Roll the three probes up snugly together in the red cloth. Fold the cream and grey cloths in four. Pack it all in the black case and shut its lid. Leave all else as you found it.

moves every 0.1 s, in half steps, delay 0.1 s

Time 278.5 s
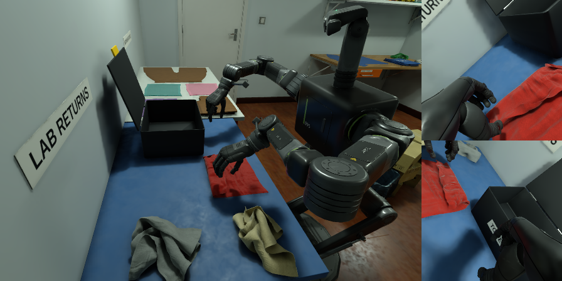C532 R512614488501600500427500432036t515511624i515582626m507543574r490540566l478539559e578567565 L520624401486599499599514508034t515477624i521429625m504429625r487428622l472426610e561568326

L488502532501496494500t500503500i500497500m500497500r500497499l500497500
L481502544502496492500t500508500i500492500m500492500r500492500l500492499
L482502543501496491500t500503500i500498500m500498500r500498500l500498499
L482502543501496491500t500507500i500493500m500494500r500494500l500494500
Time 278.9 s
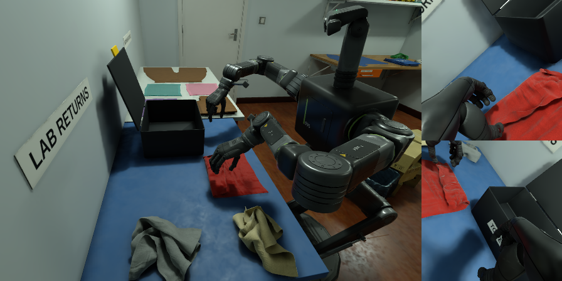C532 R512614488501600500427500432036t515511624i515582626m507543574r490540566l478539559e578567565 L517624408490600499599510510046t515483624i521423625m504423625r487422622l472420609e557569331

L485502540501494491500t500502500i500498500m500498500r500498500l500498500
L489506531t500507500i500493500m500493500r500493500l500493500e479500539
L492508521502498497500t500502500i500499500m500498500r500498500l500498500
L494510515501498498500t500507500i500494500m500494500r500494500l500494500
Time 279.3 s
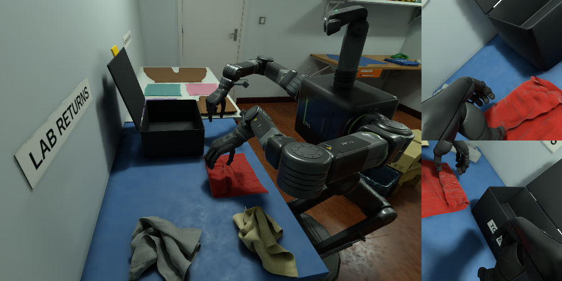C532 R512614488501600500427500432036t515511624i515582626m507543574r490540566l478539559e578567565 L515625415496600499599505513054t515487624i521419625m504419625r487418622l472416609e552570340

L495510516502498497500t500502500i500499500m500499500r500499500l501499500
L495510516t500507500i500493500m500494500r500494500l501496499
L495510516500500496500t500502500i500498500m500498500r500498500l501500500
L496512514t500506500i500494500m500493500r500493500l499493498
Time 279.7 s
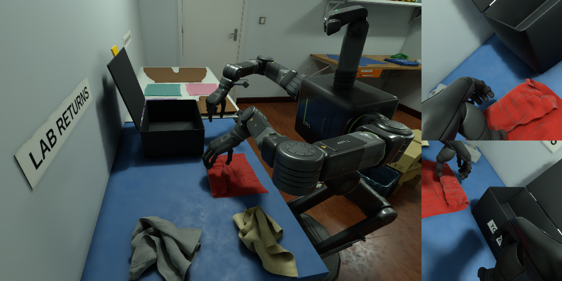C532 R512614488501600500427500432036t515511624i515582626m507543574r490540566l478539559e578567565 L513628418498600500599502514067t514494624i521412625m504413626r487412622l473412610e550571343

L495512513500498496500t501509500i500491500m500490500r500490500l499492497
L498516508l499492497
L501520503
L503522499t500502500
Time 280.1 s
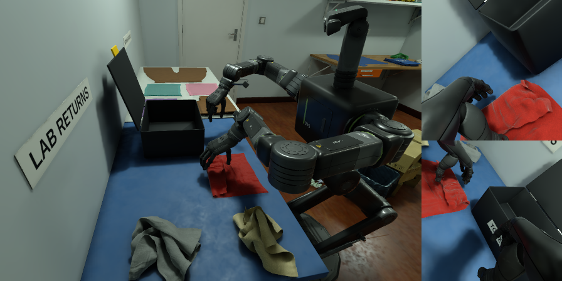C532 R512614488501600500427500432036t515511624i515582626m507543574r490540566l478539559e578567565 L512631421500600500599500515083t515502624i521404625m504404626r487403622l472405607e549573346

L501522498
L501522498
L502522497
L501514498
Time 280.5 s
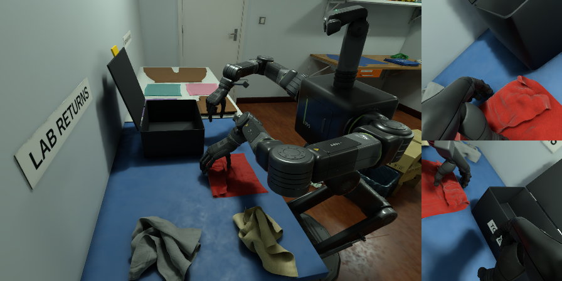C532 R512614488501600500427500432036t515511624i515582626m507543574r490540566l478539559e578567565 L512636421500600499599500515086t515504624i521403625m504402626r487402622l472402606e549576347

hold
L503498499
hold
hold
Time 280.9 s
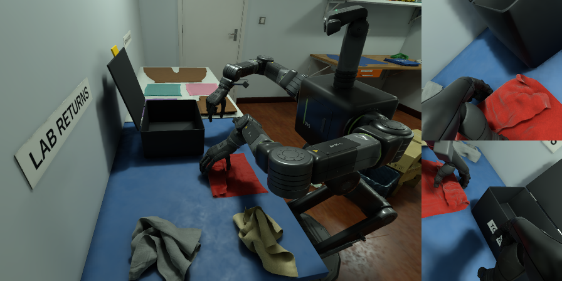C532 R512614488501600500427500432036t515511624i515582626m507543574r490540566l478539559e578567565 L512638421500600500599500515086t515504624i521403625m504402626r487402622l472402606e549577347

Lt500497500i500501500r500503500l500501501
L501498498t500492501i500504501m500502500
Lt500498500i500502500r500502500e499492502
Lt500495501i500502500
Lt500491500i500504500m500502500r500502500l501502501
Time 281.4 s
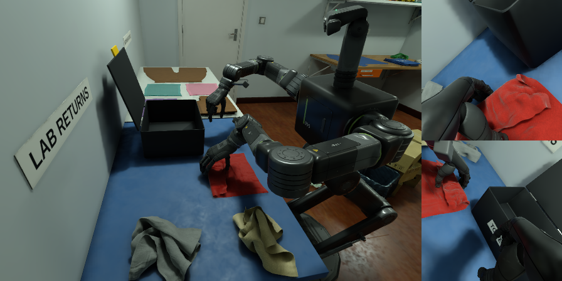C532 R512614488501600500427500432036t515511624i515582626m507543574r490540566l478539559e578567565 L512637421500600500599500515080t515499625i521406626m504404625r487404622l472404606e549577347

Lt500501500i500499500m501500500l501501501
L501498498t500495500i500503500m500502500l500502501
Lt500505500i500500499m500503500r500501500
Lt500501500i500503500m500505500r500503500l500502501
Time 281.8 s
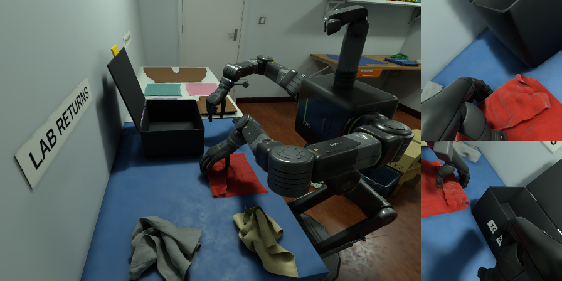C532 R512614488501600500427500432036t515511624i515582626m507543574r490540566l478539559e578567565 L512637421500600500599500515073t515495625i521408626m504406625r487406622l472406608e549576347

Lt500499500i499500500m500501500r500505500l500504501
L501498498t500490500i500504501m500501500
Lt500502500i500499500r500501500l500499500
Lt500497500i500504500m500504500r500504500l500503501
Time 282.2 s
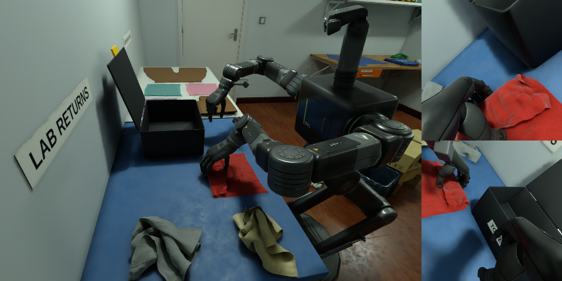C532 R512614488501600500427500432036t515511624i515582626m507543574r490540566l478539559e578567565 L512638421500600500599500515067t515491625i521411626m504408625r487411622l472410609e549576347

Lt500505499i500499499m500501499r500499500l501500500
Li500498500m500500499r500501500l500501500
Lt500495500i500503500m500503500r500504500l500503500
Lt501485499i500509500m500506500
Lt501479499i500512500m500507500l500503500
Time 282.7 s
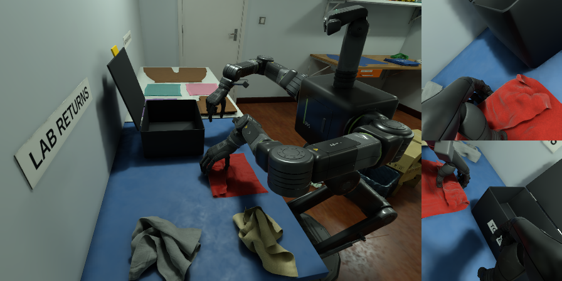C532 R512614488501600500427500432036t515511624i515582626m507543574r490540566l478539559e578567565 L512638421500600500599500515069t515494625i521410626m504411625r487413622l473412609e549576347

Lt501481497i500512499m500508499r500505500l500505500
Lt500489499m500507500r500507500l500507500
Lt500485498i500512499m500508500r500507500l500506500
L501498498t500482497i500513499m500508499r500507500l500504500
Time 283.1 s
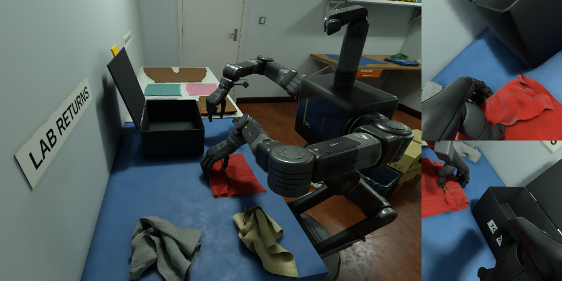C532 R512614488501600500427500432036t515511624i515582626m507543574r490540566l478539559e578567565 L512638421500600500599500515053t516485624i521417625m504417625r487417622l473419609e549576347

L501498498t500480497i500513499m500508499
Ll500502500
Lr501503499
Lt500479496
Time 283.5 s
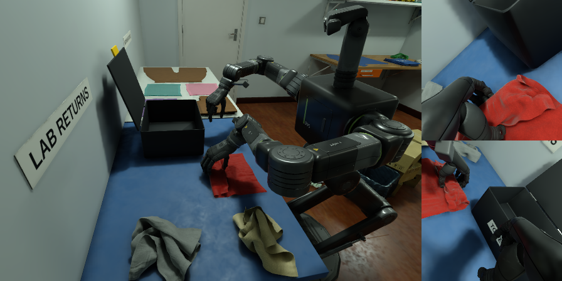C532 R512614488501600500427500432036t515511624i515582626m507543574r490540566l478539559e578567565 L512637421500600500599500515053t516486625i521418625m504419625r487420622l472423609e549576347

Lm500507499
hold
Li500513499
hold
L500498493500494500500
L497496489500490500500
L495496485501486503500
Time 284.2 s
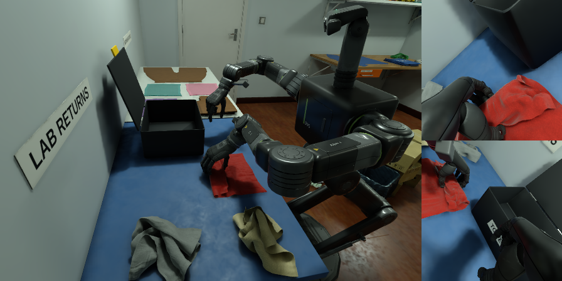C532 R512614488501600500427500432036t515511624i515582626m507543574r490540566l478539559e578567565 L512637420501600500599500516053t516486624i521418626m504419625r488420621l472423609e549576347

L494496483501486503500
L487498476500490500500
L480498472
L473500468
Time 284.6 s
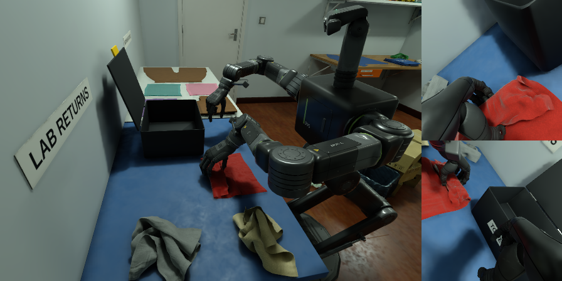C532 R512614488501600500427500432036t515511624i515582626m507543574r490540566l478539559e578567565 L510637417500600500597500525053t516486624i521418626m504419625r488420621l472423609e549576346

L473498468
L471498467
L473498468
L470498475499502502500e505492487
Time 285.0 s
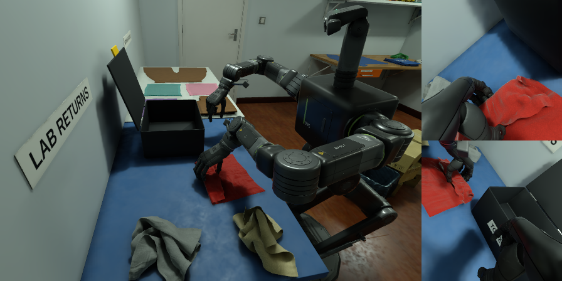C532 R512614487501600500427500432036t515511624i515582626m507543574r490540566l478539559e578567565 L504637411501600500597499525053t516486624i521418626m504419625r488421621l472423609e551576342

L471500483499506502500e501492494
L469498489502508501500
L469500489502508501500
L469498489500508500500
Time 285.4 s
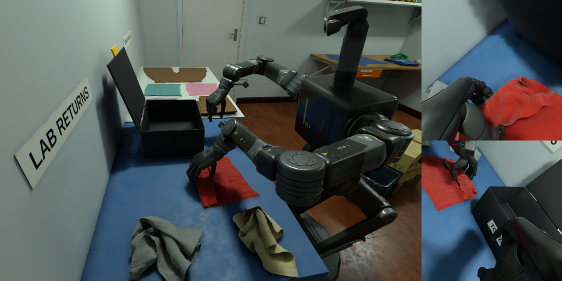C532 R512614488501600500427501432036t515511624i515582626m507543574r490540566l478539559e578568565 L498637407500600500598500522053t516486624i521418626m504419625r488421621l472423609e552575340

L471500490499508502500
L481500493500506500500t500484498i499510499m500505499r500501500l500498500
Lt499495500i500503500m500501500r500498500l500495500
Lt499506500i500495500m500494500r500492500l500488500
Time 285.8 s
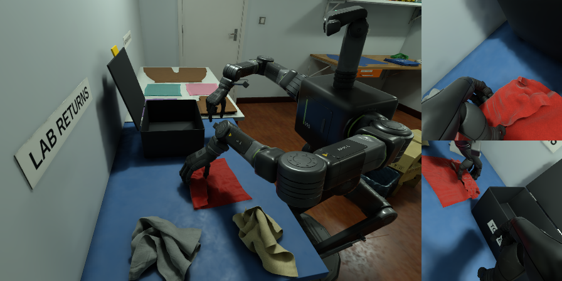C532 R512614488501600500427500432036t515511624i515582626m507543574r490540566l478539559e578568565 L493637406500600500599500517053t516486624i521418626m504419625r488421621l472423609e552575339

Lt499508500i500494500m500493500r500491500l501491500
Lt499508500i500494500m500494500r500494500
Lt500504500i500498500l500499500
Lt500501500
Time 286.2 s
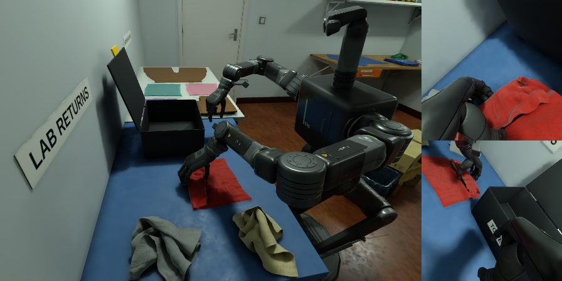C532 R512614488501600500427500432036t515511624i515582626m507543574r490540566l478539559e578568565 L492637406500600500599500517066t515494625i521413626m504413625r488412621l473412609e552576339

Lt500499500l499498500
Ll500499500
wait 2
L503482499t500501500i500499500r500499500l500499500
L503466499t500502500i500498500m500498500r500498500l500498499
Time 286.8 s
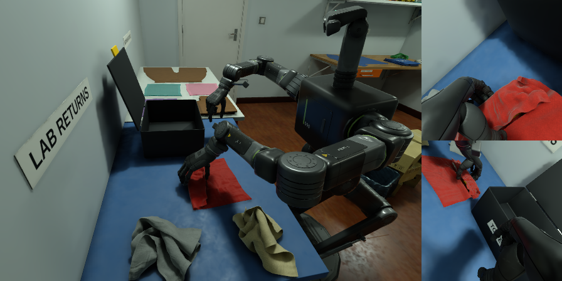C532 R512614488501600500427500432036t515511624i515582626m507543574r490540566l478539559e578568565 L492637406500600500599500517067t515494625i521412626m504412625r488412621l472410609e552575339

L501454498
L505454496500502500500t500500499i500500499m501500500r499500500l500499500e504472493
L524456479500514500500t500499500i500501500m500501500r500501500e519470467
L544460461500526500500i500501500m500502500r500502500l499499500
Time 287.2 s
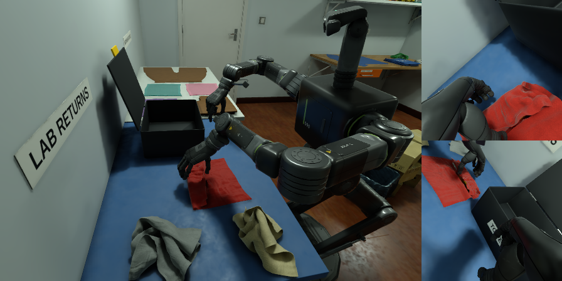C532 R512614488501600500427500432036t515511624i515582626m507543574r490540566l478539559e578568565 L493629405500600500599500516069t515495624i521411625m504411625r487411621l473411609e552572339

L557462448500534500500t500499500i500501500
L559462447502534501500t500498500i500502500m500502500r500502500l500501500
L558462449502536501500t500495500
L557464450500534500500t500498500i500502500m500502500r500502500l500501500
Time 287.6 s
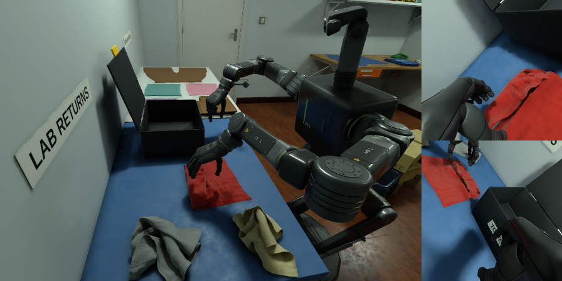C532 R512614487501600500427500432036t515511624i515582626m507543574r490540566l478539559e578568565 L503622396499600500600501494065t515493624i521413625m504413625r488413621l472411609e562568325

L558462449500536500500t500494500i500503500l500501500e575478435
L558462449500534500500t500499500i500502500m500502500r500502500l500502500e578482439
L559462447501534498500t500496500
L555466451499532497500t500502500
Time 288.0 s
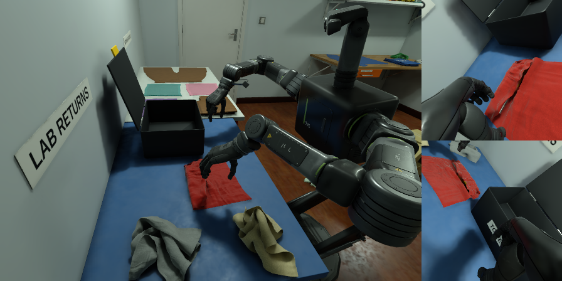C532 R512614488501600500427500432036t515511624i515582626m507543574r490540566l478539559e579567565 L514615386499600500596501471059t515489624i521416625m504415625r488415621l472413609e577564312

L536474468500522500500
L517488487500510500500
hold
hold
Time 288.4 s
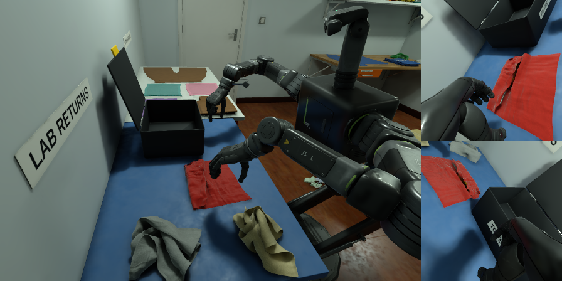C532 R512614487501600500427500432036t515511624i515582626m507543574r490540566l478539559e578568565 L520611381499600500591501459060t515490624i521416625m504416625r488415621l472413609e587564305

hold
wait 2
Lt500503500i499497500m500505498r500501500
Lt500509501i498490501m500519489r500516495l501507501
Lt500515500i496485500m501536470r501538478l504531495
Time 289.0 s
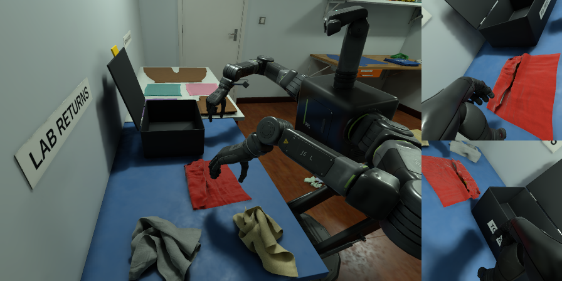C532 R512614487501600500427500432036t515511624i515582626m507543574r490540566l478539559e578568565 L520611381500600500591500459060t515491624i521415626m504417625r488415621l472413609e587564305

Lt500513500i495486499m502533457r502539459l507547473
Lt500513498i496490498m502518463r503525457l505536456
Li498494498r502508472l502514460
Ll500500481
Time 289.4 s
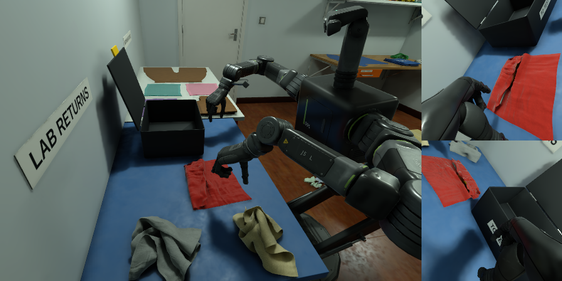C532 R512614487501600500427500432036t515511624i515582626m507543574r490540566l478539559e578568565 L520611381500600500591500459067t515508624i516397625m506456581r490459581l479461583e587564305

Lr500500494l501500494
Lm500500499r500499495l500500496
Lr500500498l500500498
R502498492500494500500 L504500500500506500500t500497501i500501500r500500499l500500499
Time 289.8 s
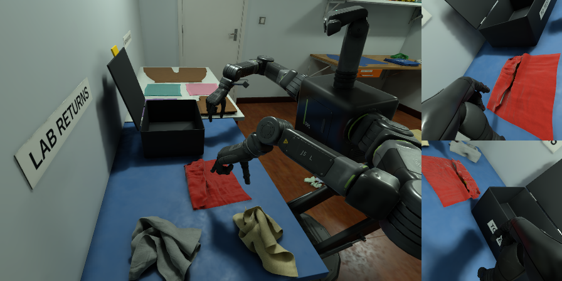C532 R512614487501600500427500432036t515511624i515582626m507543574r490540566l478539559e578568565 L520611381500600500591500459071t515512623i515396624m506456575r490460568l479462563e587564305

R506502474498482499500 L510506503501518498500l500499499
R510504455499468497500 L517512507503530499500t500494501i500503501
R511506446499462497500 L518514508504536498500t500493502i500502501r500500499
R511504446499460497500 L520512510504536498500t500498500i500498499
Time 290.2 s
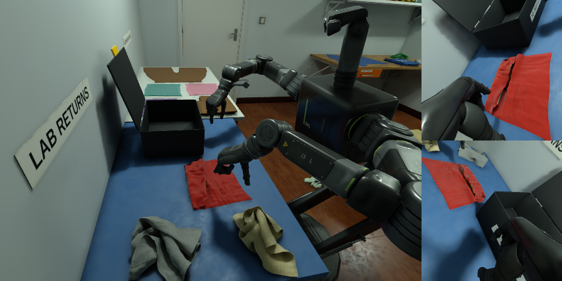C532 R513614483502600499434501425036t515511624i515582626m507543574r490540566l478539559e575566564 L521613382500600500586500450065t515509624i515401626m506456574r490460566l479461560e588565305

R511506446497462498500 L520512510504536498500t500496500i500502500
R513506447497460498500t500501500i500499500 L521514512503536499500i500503500
R513506447497462498500e451476469 L519514511503536499500t500496500i500505500e500506500
R513504447499460497500 L519514511501536498500t500496500i500504500
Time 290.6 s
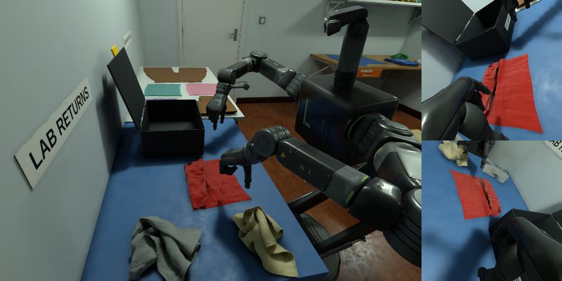C532 R515616473504600499457501410036t515511624i515582626m507543574r490540566l478539559e566562559 L525616384502600502572500430059t515503625i515403626m506456574r490460566l479461560e589568304

R510504448499462497500 L520512510502536497500t500496500i500503500
R510508448499462497500 L520514510502534497500t500497500i500504500
R510512443499462497500 L519514511502530497500t500497500
R510516441499462497500 L518516513501526498500t500497500i500503500
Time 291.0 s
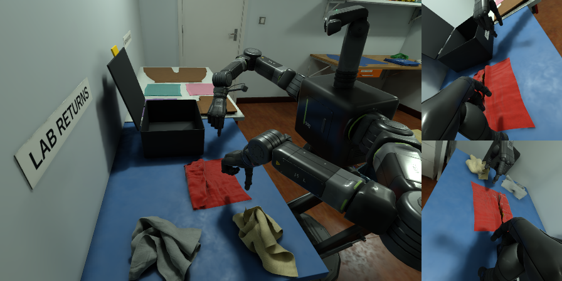C532 R517617464506600500479501402035t515512624i515581626m507543574r490540566l478539559e556558552 L528618386504600502555500417052t515499625i515407626m506456574r490460566l479461560e588569304

R508518440501464498500 L516516512499524497500t500497500i500504500
R507518441502464497500t500501500i500499500e443498443 L516516512499524497500t500497500
R510518441502464497500e442500433 L516516512500526496500t500497500i500504500
R510520441502464497500e447504433 L518516513500526496500t500497500i500504500
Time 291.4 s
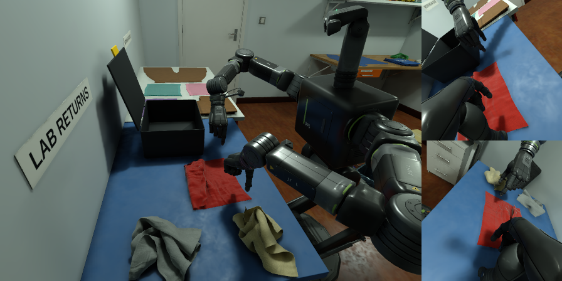C532 R518621451507600502507502400035t515512624i515581626m507543574r490540566l478539559e544558541 L531622389506600502537499407046t515495625i515413626m506456574r490460566l479461560e586572306

R510518441499464497500e451510434 L516514512501524498500t500497500i500504500
R508518440499462497500 L516516512501524498500t500497500i500504500
R507518441501464498500 L516518512499524497500t500497500i500503500
R507520449501468498500 L512516512499520497500t500497500
